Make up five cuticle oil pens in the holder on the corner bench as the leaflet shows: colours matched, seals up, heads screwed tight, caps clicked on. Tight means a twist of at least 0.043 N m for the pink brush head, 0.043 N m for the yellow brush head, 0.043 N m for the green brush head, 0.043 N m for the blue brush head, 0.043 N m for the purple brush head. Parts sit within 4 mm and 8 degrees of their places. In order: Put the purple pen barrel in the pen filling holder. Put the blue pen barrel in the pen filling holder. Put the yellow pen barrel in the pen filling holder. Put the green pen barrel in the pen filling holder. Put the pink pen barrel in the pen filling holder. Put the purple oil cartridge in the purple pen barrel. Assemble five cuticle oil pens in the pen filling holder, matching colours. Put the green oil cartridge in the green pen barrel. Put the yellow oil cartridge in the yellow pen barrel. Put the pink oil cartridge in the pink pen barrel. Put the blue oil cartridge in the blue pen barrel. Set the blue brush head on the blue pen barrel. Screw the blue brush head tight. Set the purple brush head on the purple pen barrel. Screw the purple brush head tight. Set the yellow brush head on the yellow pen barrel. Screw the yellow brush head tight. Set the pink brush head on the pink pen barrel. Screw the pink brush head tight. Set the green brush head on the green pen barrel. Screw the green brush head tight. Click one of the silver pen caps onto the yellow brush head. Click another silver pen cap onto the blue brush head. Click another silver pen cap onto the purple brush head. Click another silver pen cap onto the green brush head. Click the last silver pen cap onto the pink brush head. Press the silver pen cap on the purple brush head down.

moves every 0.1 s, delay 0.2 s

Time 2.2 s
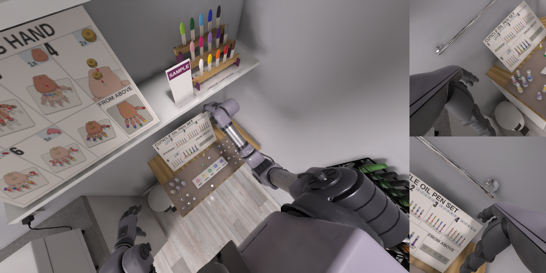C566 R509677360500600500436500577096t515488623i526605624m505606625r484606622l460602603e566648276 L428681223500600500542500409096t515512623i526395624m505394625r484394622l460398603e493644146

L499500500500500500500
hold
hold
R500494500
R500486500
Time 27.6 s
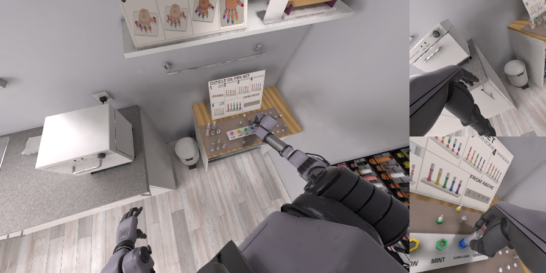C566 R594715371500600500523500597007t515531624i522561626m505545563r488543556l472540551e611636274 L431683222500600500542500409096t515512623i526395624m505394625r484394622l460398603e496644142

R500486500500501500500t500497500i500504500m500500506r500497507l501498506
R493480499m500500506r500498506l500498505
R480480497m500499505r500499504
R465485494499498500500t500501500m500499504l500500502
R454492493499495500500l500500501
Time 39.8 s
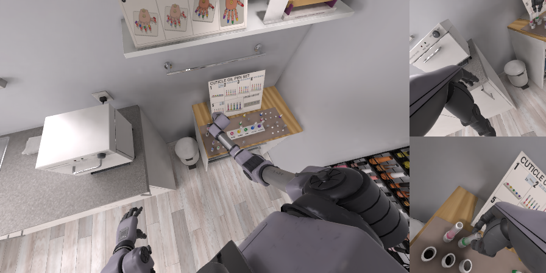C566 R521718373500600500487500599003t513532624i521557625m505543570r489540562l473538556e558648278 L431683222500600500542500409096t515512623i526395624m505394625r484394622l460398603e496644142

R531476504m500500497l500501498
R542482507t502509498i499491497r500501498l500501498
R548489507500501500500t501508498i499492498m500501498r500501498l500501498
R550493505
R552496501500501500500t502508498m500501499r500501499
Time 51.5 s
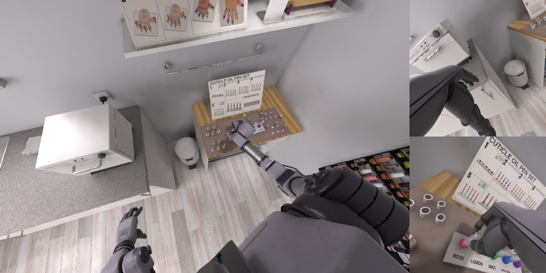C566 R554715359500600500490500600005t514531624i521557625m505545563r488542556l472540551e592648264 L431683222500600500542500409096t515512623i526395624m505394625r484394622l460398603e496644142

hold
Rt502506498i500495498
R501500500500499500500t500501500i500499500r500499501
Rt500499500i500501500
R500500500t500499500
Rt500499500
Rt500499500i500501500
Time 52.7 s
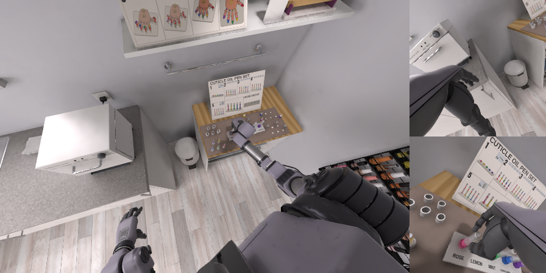C566 R554715359500600500489500599014t514525624i522565625m505544565r488542559l473539553e593648264 L431683222500600500542500409096t515512623i526395624m505394625r484394622l460398603e496644142

R483483491m500500505r500499504l500500503
R471490484m500499504r500499503
R462500479l500500501
R457507477500499500500m500500501r500500501l500500501
R456511476
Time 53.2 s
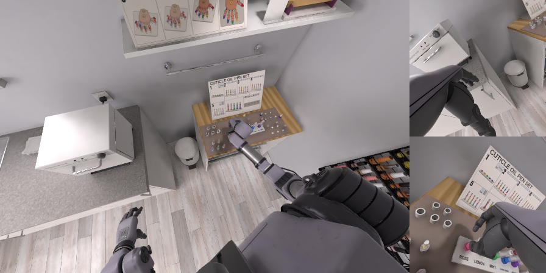C566 R546708354500600500490500600010t515529624i522564625m505543573r489540565l473538559e591649260 L432683222500600500542500409096t515512623i526395624m505394625r484394622l460398603e496644142

R459512478500499500500
R462513480
R469513483499499500500
R477511488
R488508494
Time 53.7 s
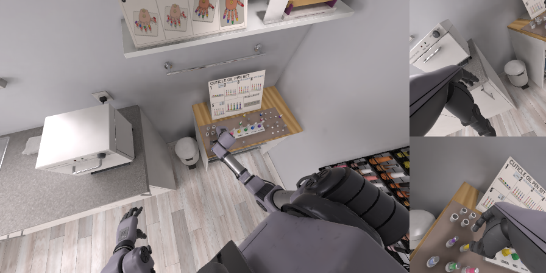C567 R520710339500600500490500600010t515529624i522564625m505544574r489540566l473538559e565649246 L426678220500600500541500409096t515512623i526395624m505394625r484394622l460398603e491640140

R496504497
hold
hold
hold
R500506500
R500511500i500499500
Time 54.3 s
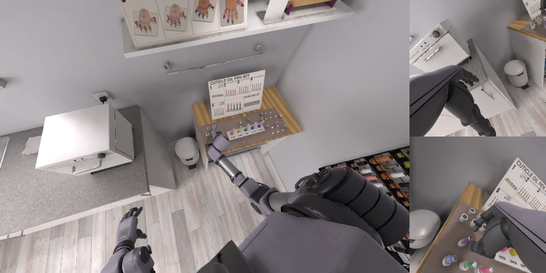C566 R519717339500600500488500599010t515529624i522564625m505544574r489540566l473538559e564653247 L431683222500600500542500409096t515512623i526395624m505394625r484394622l460398603e496644142

R500512500t500504500i500496500
R500510501
R500506501501499500500i500496500
Rt500503500i500496500
R500500500500499500500t500503500i500496500
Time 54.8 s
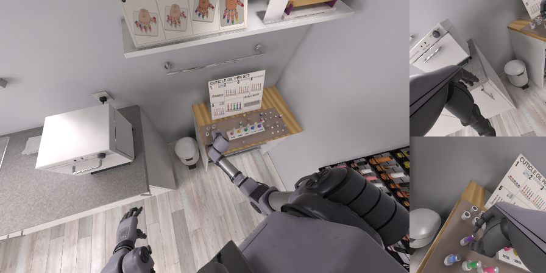C566 R519721339500600499488501599006t515531624i522561625m505544574r489540566l473538559e563653248 L431683222500600500542500409096t515512623i526395624m505394625r484394622l460398603e496644142

R500500500i500495500
R500500500500499500500t500503500i500495500
Rt500501500i500498499
Rt501505499i500495498m500500499r500500499l500500499
Rt501510497i499492496m500500497r500500497l500500497
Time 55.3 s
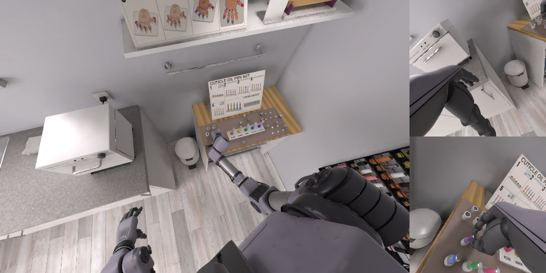C566 R519722340500600500487500599001t515534624i521556626m505544574r489540566l473538559e563653248 L431683222500600500542500409096t515512623i526395624m505394625r484394622l460398603e496644142

R500498500t501511496i499490496
R500490500t501511497i499489496m500500497r500500497
R501479500m500500497r500500497l500500498
R506468502t503510497m500500497l500500498
R514461506500501500500t503509498i499491497m500500497r500500497l500500498
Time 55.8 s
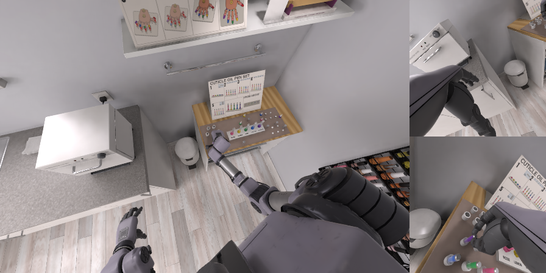C566 R519720340500600500486500599000t514536624i521555625m505544571r489540563l473538557e564653248 L431683222500600500542500409096t515512623i526395624m505394625r484394622l460398603e496644142

R527462511t503507498i499493497m500500497l500501498
R537468515t503508497i499491496m500500497r500501497l500501498
R544476517499501500500t503507498i499492497m500500497l500501498
R546481518t503504499i500496499m500501498
R547485519500501500500m500501500r500501500
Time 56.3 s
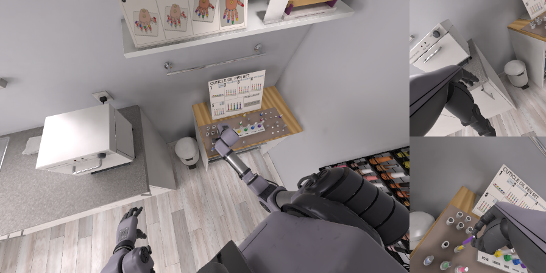C567 R526698341500600500488500599000t514536624i521555625m505544566r488541558l473539553e571648246 L426678220500600500541500409096t515512623i526395624m505394625r484394622l460398603e490640140

R549488519500502500500m500500501r500501501l500500501
R550491519t501505499m500500502
R549493519500501500500
R551494520500501499500
R550496520500502499500i500494498
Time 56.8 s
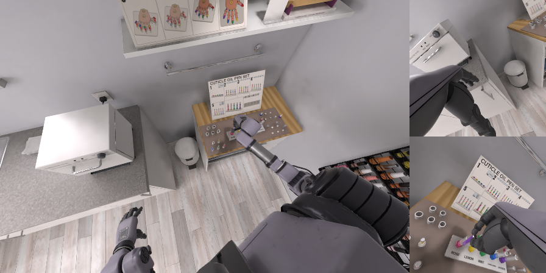C566 R555695354500600500490500599000t516535624i521556626m505544565r488542558l473539553e605642263 L431683222500600500542500409096t515512623i526395624m505394625r484394622l460398603e496644142

R551497520
R551499519500501500500
R551500520500501500500t501506498
R549501520t501507498i500493497m500500499
R548502519501501500500i499492497r500500499l500500499
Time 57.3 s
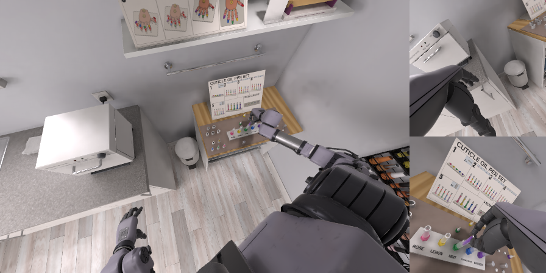C567 R579688361500600499493501600000t515535624i521555626m505544566r488542558l473539553e624615272 L427678220500600500541500409096t515512623i526395624m505394625r484394622l460398603e490640140

R543503516t501508497i499491496m500500498l500501498
R533505512500501500500t501509497i499490496m500500498r500501498
R522505509t502510497i499489496
R510503505t503511497m500500499
R504501501
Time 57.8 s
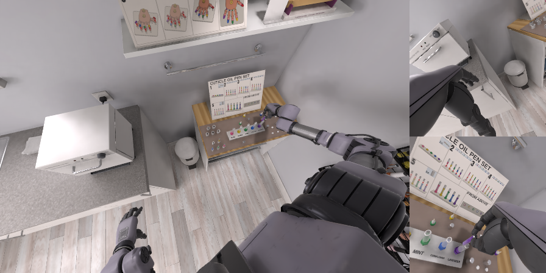C566 R605694374500600500494500600000t514536624i521554625m505545564r488542557l472540552e634607283 L432683222500600500542500409096t515512623i526395624m505394625r484394622l460398603e496644142

Rt503507498i499493497
Rt503503499i500496498r500499501
R499501500m500500502r500499502l500499501
R498502500t502504499l500499502
R498503501m500500502r500499502
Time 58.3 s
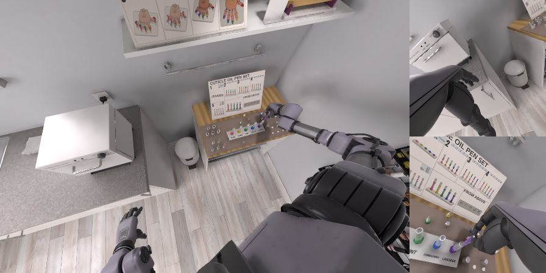C566 R608695375500600500494500600000t515536624i521555625m505544563r488543556l472540551e634607283 L431683222500600500542500409096t515512623i526395624m505394625r484394622l460398603e496644142

R499505501
R500508501
R500510500
R500513499
R501517498
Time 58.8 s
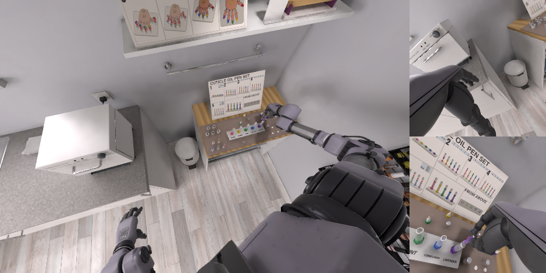C566 R607697376500600500494500600000t515535624i521555625m505544566r488541559l473539553e632611282 L431683222500600500542500409096t515512623i526395624m505394625r484394622l460398603e496644142

R501520498
R500520499
R500517499
R500512499m500500501
R500508500
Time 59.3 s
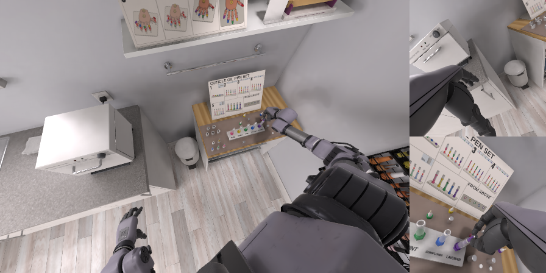C566 R608706375500600500494500600000t516535624i521555625m505544566r488541559l473539553e626621280 L431683222500600500542500409096t515512623i526395624m505394625r484394622l460398603e496644142

R500504500
Ri500496499
hold
R500500500
Rt500504499i500497499
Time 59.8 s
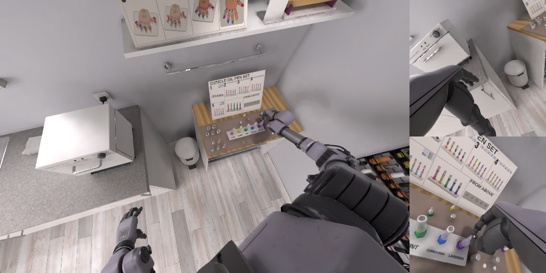C567 R604706371500600500495500600000t516535624i521555625m505544567r488541559l473539553e619620275 L427678220500600500541500409096t515512623i526395624m505394625r484394622l460398603e490640140

R500500500500499500500t500501500i500499500
Rt500499500i500501500
R500500500500499500500
R500500500t500499500i500501500
Rt500499500i500501500
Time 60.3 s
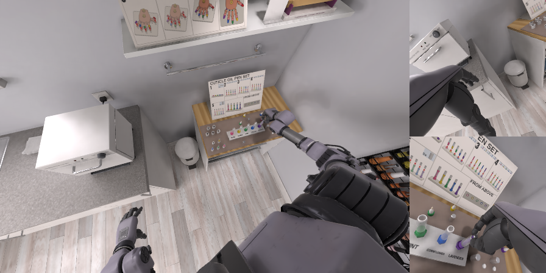C566 R607710375500600500493500600001t515535624i521556626m505544567r488541559l473539553e623624279 L431683222500600500542500409096t515512623i526395624m505394625r484394622l460398603e496644142

Rt500497500i500503500
Rt500495500i500506500m500500502r500499502l500499502
Rt500496500m500499505r500499504l500499504
R499495500t500498500i500504500m500499505r500499505l500499504
R497487499500501500500m500499505r500500504l500499504
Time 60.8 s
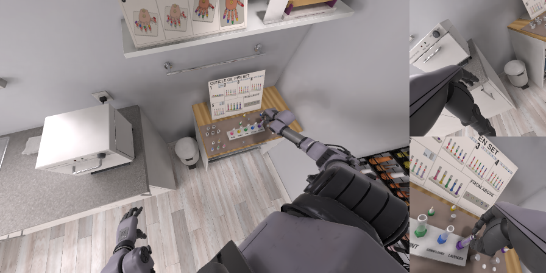C566 R607710375500600500492500600006t515531624i522559626m505544567r488541559l473539554e623624279 L431683222500600500542500409096t515512623i526395624m505394625r484394622l460398603e496644142

R488485494500500500500i500501500m500500503r500500503
R472490485500498500500
R459496479500495500500
R454500476500493500500
R454502476500492501500
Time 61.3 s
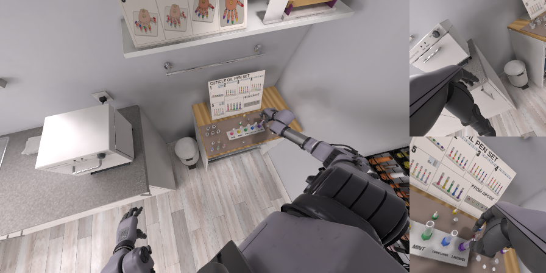C566 R602705372500600500492500600009t515529624i522563626m505543574r489540565l473537559e627621277 L432683222500600500542500409096t515512623i526395624m505394625r484394622l460398603e496644142

R453502476500491501500
R452503476499490500500
R452504476499490500500
R454504476500490501500
R453504476500489501500
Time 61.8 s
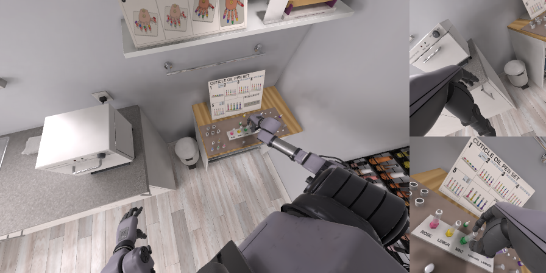C566 R577706359501600500477500597009t515529624i522563626m505544574r489540566l473537559e621630268 L431683222500600500542500409096t515512623i526395624m505394625r484394622l460398603e496644142

R454505476500490500500
R453505477500490500500
R453506476499490500500
R455507477499490500500
R453507477500490501500
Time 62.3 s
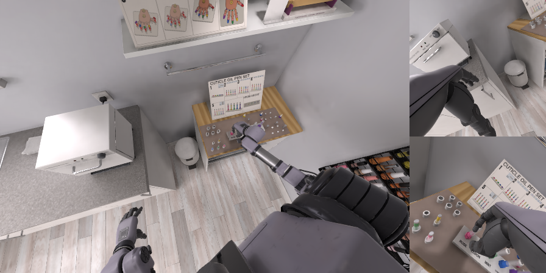C566 R552708346500600501459500591009t515529624i522563626m505544574r489540566l473537559e606643256 L431683222500600500542500409096t515512623i526395624m505394625r484394622l460398603e496644142

R454508477500491501500
R456509478500493500500
R459511479500494500500
R466512482499495500500
R478511488499497500500
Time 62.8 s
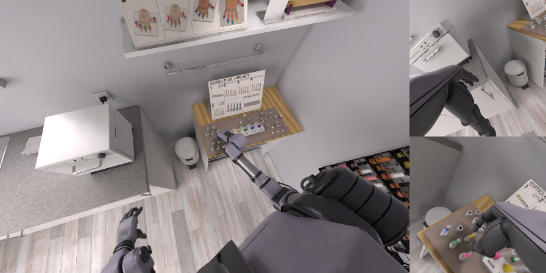C566 R528712333500600500445500583009t515529624i522563626m505544574r489540566l473537559e583652245 L431683222500600500542500409096t515512623i526395624m505394625r484394622l460398603e496644142

R488508494
hold
R499501500
hold
R500500500
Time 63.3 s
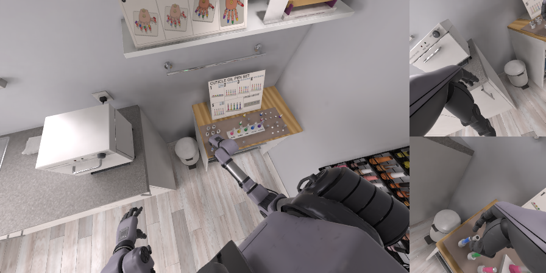C567 R513712324500600499441501581009t515529624i522563626m505544574r489540566l473537559e567648237 L426678220500600500541500409096t515512623i526395624m505394625r484394622l460398603e490640140

R500503500
R501509500
R501512500t500503500i500496500
R500512500t500505500i500495500
R500508500501499500500i500495500
R500504500t500504500i500495500
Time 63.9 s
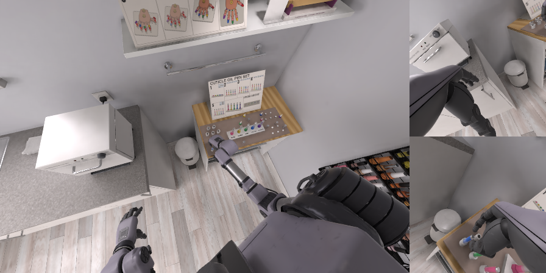C566 R517720327500600499441501580008t515530624i522563626m505544574r489540566l473537559e572653241 L431683222500600500542500409096t515512623i526395624m505394625r484394622l460398603e496644142

R500501500500499500500t500504500i500495500
Rt500504500i500494500
R500500500500499500500t500502500i500497499
Rt501506498i500493497m500500499r500500499l500500499
Rt501510496i499490495m500500497r500500497l500500497
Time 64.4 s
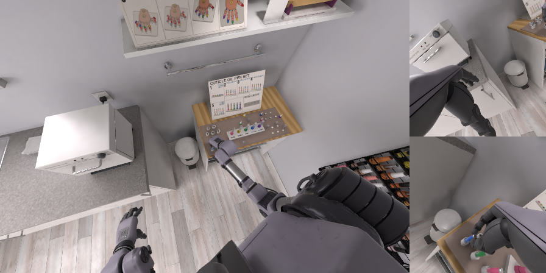C566 R517722327500600500439500580000t515535625i521556626m505544574r489540566l473537559e571653241 L431683222500600500542500409096t515512623i526395624m505394625r484394622l460398603e496644142

R500500500t502512496i499489495
Rt502512496i499489495m500500497r500500497
R500494500i499489496m500500497r500500497l500500498
R500483500m500500497l500500498
R504471502500501500500t503508498i499493498m500500497r500500497l500500498
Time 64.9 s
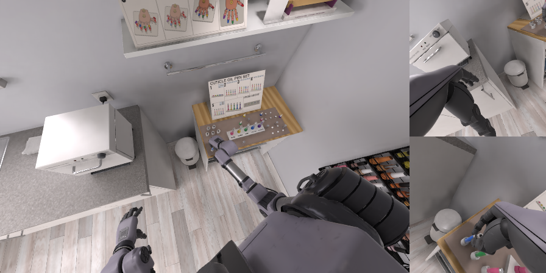C567 R514718325500600500440500580000t514536624i521554625m505544571r489540563l473537556e567648238 L427678220500600500541500409096t515512623i526395624m505394625r484394622l460398603e490640140

R510462506500502500500t503505499i499495499m500500497l500501498
R521459512500504500500i499494498r500501498
R532463518499506500500t503506498i499492497m500501498l500501499
R541471523499507500500t502508498i499491497r500501499l500501499
R546478526500508500500t502507498i499493497m500501499r500501499
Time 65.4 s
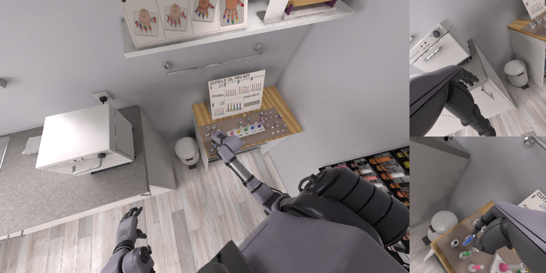C567 R518702327500600500442500582000t514536624i521555626m505544566r488541559l473538553e573648238 L426678220500600500541500409096t515512623i526395624m505394625r484394622l460398603e490640140

R548483527500509500500t502506499i499495498r500501500
R548488526500509500500m500500501r500500501l500500501
R548491527500509500500
R549493528500509499500m500499502
R549494527501509499500
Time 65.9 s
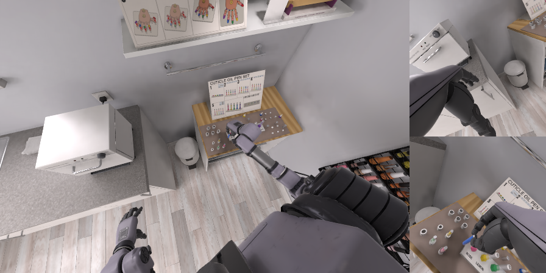C566 R545695343500600500454500589000t514536624i521555626m505545565r488542558l473539553e606643257 L431683222500600500542500409096t515512623i526395624m505394625r484394622l460398603e496644142

R549497527501509500500
R550499527500509500500
R550500528500509500500
R547501526500507500500t502506498i499494498r500500501
R546503525500506500500t502507497i499492497m500500499
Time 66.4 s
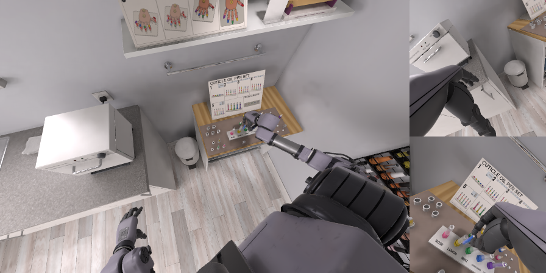C567 R568689355500600500471500596000t515536625i521555626m505544567r488542559l473539553e623618269 L427678220500600500541500409096t515512623i526395624m505394625r484394622l460398603e490640140

R539504522501505500500t502508497i499491497r500500499l500500499
R528505516501503499500t502509497i499490496m500501498r500501498l500501498
R516505509t502510497i499489496m500501498
R507502503500501500500t503511496i499488495m500501498r500501498
Rt503510497i499490496m500500498
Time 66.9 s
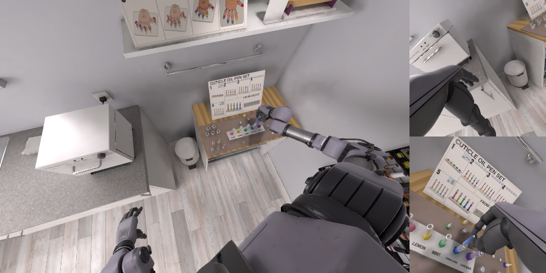C566 R593695370500600500479500598000t515536624i521555626m505544566r488542558l472539552e632611281 L431683222500600500542500409096t515512623i526395624m505394625r484394622l460398603e496644142

Rt503506499i500494498m500500499
Rt503505499i500495498m500500501r500499501l500500501
R498501501m500499502r500499502l500499501
R497502502t502506498m500499503l500499502
R497505501r500500502
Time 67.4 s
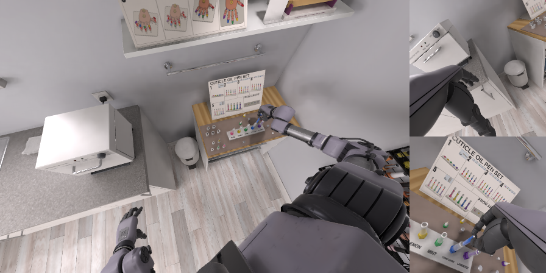C566 R594695371500600500480500598000t515535624i521555626m505545563r488543556l472540552e632611281 L431683222500600500542500409096t515512623i526395624m505394625r484394622l460398603e496644142

R499507501
R501509500
R501511500
R500516498t501506499
R500520497t499502500
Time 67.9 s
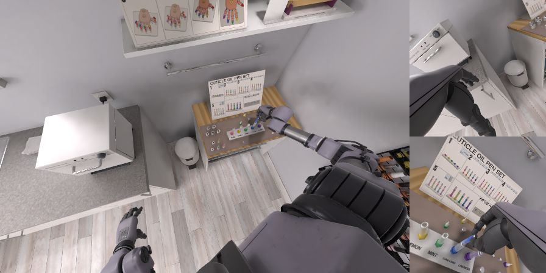C566 R594698372500600500480500598000t516536624i521555625m505544566r488542559l473539554e630616280 L431683222500600500542500409096t515512623i526395624m505394625r484394622l460398603e496644142

R500519498t499502499i500497499
R500517499t499499501i500501501m500500508r500498507l500499506
R500511499t500501501i500499501
Rm500500506l500499505
Rt500504500
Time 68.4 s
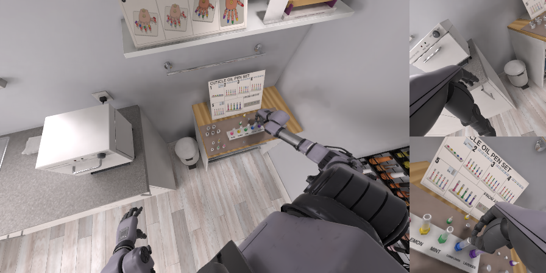C566 R594707371500600500480500598000t515539623i521551624m505544568r488541561l473539555e623625277 L431683222500600500542500409096t515512623i526395624m505394625r484394622l460398603e496644142

R500500500t500503499i500497499
Rt500507498i499493498m500500499r500500498l500500499
Rt501510497i499489496m500500497r500500497l500500497
R501498501t501505498i500494498
R504490503t501499499i500501499m500500499r500500499l500500499
